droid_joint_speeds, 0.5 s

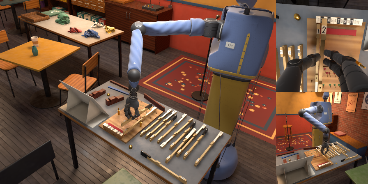R joints 92 62 -118 91 -63 -3 -138, 730 -582 125, 4 -4 -100, -22 -97 3, 6, tips 0 -15 176, 15 13 178, -15 13 178. Torso joints 861. Base. Camera 1999 88 1293, -75 -37 -55, -45 89 2

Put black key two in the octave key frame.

[-0.03, -0.02, 0.00, -0.03, 0.03, 0.00, 0.00, 1.00, 0.000, 0.000, 0.000, 0.000, 0.000, 0.000, 0.000, 0.000, 0.000, 0.000, 0.000, 0.000, 0.002]
